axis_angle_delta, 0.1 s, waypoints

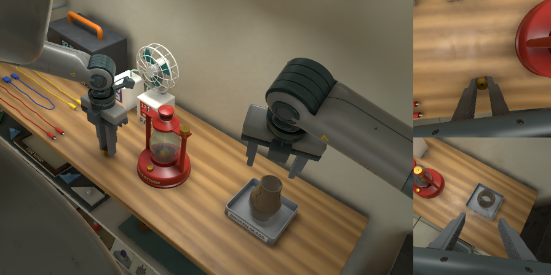R 536 -44 292, 36 15 -92, 38 -92 0, 72. L 500 433 26, 0 0 -100, 7 -100 0, 23. Camera 44 -220 793, 61 42 -67, 64 -76 11

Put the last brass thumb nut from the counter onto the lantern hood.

right position: 0.0 0.0 0.0; rotation: 0.01 -0.07 1.00 0.6
left position: 0.0 0.0 2.3; rotation: 0.06 -0.04 -1.00 0.5; gripper: 0.1
